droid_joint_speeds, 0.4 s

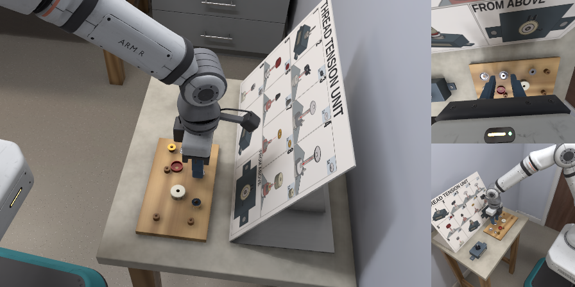R joints -25 28 106 0 46 19, 526 221 50, 1 0 -100, 10 -99 0, 33. Torso joints 453. Camera 630 -259 718, -10 62 -78, 98 21 5

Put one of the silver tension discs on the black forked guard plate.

[0.00, 0.03, 0.02, 0.00, -0.06, 0.00, 0.70, 0.000]
